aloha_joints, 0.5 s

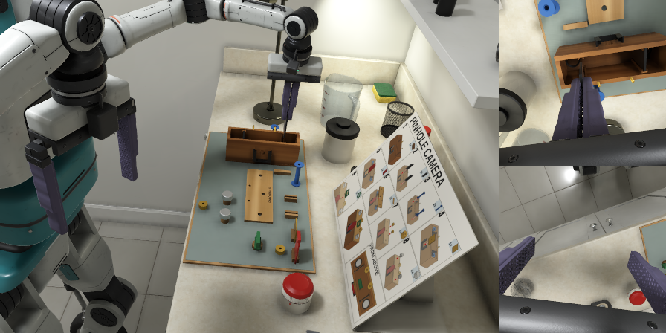R joints 131 48 -87 113 -49 108 -90, 312 -195 332, 0 0 -100, 29 96 0, 128. L joints 109 56 -103 79 94 -98 123, 511 421 163, -2 12 -99, -98 -19 0, 3. Torso joints 362. Base. Camera 612 -649 789, -14 78 -60, 97 23 8
[1.896, 0.972, -1.800, 1.379, 1.637, -1.708, 2.144, 0.02, 2.294, 0.843, -1.517, 1.981, -0.862, 1.888, -1.575, 1.00, 0.362, 0.000, 0.000, 0.000]

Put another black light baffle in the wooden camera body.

[1.875, 0.975, -1.801, 1.392, 1.629, -1.687, 2.151, 0.00, 2.294, 0.843, -1.517, 1.981, -0.861, 1.889, -1.575, 1.00, 0.362, 0.000, 0.000, 0.000]
